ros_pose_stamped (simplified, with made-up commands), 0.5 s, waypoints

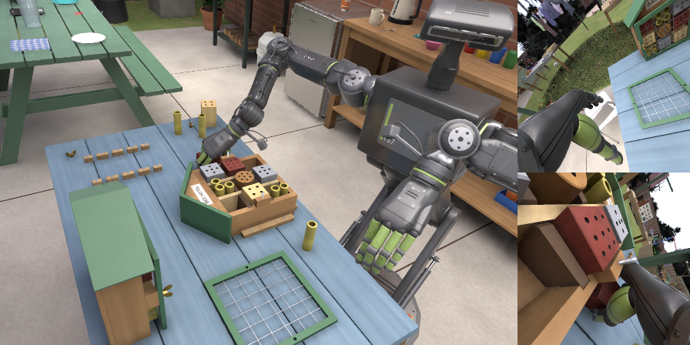R 389 -481 28, -2 -37 -93, 100 -5 0, 52, tips 17 14 125, 22 81 126, 5 81 125, -10 40 66, -22 39 60. L 501 161 267, 0 0 -100, -100 0 0, 96, tips 15 12 123, 21 -106 124, 4 -106 125, -13 -107 122, -28 -104 102. Base. Camera 1025 323 771, -59 -55 -60, -72 69 8
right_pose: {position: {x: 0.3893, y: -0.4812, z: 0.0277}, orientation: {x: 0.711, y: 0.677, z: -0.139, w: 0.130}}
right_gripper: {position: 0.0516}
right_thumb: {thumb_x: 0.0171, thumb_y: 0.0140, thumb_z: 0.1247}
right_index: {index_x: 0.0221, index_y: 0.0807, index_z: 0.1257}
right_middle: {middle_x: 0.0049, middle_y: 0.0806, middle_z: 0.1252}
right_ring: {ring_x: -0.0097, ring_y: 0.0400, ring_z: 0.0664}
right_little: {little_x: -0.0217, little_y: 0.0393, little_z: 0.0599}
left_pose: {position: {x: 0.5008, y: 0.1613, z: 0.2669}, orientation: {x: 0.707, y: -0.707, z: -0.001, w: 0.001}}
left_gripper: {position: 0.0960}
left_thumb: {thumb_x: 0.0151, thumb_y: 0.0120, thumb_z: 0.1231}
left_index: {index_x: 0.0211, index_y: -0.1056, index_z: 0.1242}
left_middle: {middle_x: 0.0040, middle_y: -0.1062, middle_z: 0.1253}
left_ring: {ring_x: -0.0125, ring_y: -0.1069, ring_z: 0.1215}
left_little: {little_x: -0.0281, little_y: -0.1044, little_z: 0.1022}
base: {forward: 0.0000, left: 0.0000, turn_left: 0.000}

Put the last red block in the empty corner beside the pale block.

right_pose: {position: {x: 0.3896, y: -0.4812, z: 0.0676}, orientation: {x: 0.711, y: 0.677, z: -0.138, w: 0.130}}
right_gripper: {position: 0.0367}
right_thumb: {thumb_x: 0.0173, thumb_y: 0.0238, thumb_z: 0.1238}
right_index: {index_x: 0.0219, index_y: 0.0754, index_z: 0.1253}
right_middle: {middle_x: 0.0051, middle_y: 0.0750, middle_z: 0.1240}
right_ring: {ring_x: -0.0097, ring_y: 0.0400, ring_z: 0.0665}
right_little: {little_x: -0.0215, little_y: 0.0393, little_z: 0.0600}
left_pose: {position: {x: 0.5007, y: 0.1612, z: 0.2670}, orientation: {x: 0.707, y: -0.707, z: -0.001, w: 0.001}}
base: {forward: -0.0001, left: -0.0001, turn_left: 0.000}
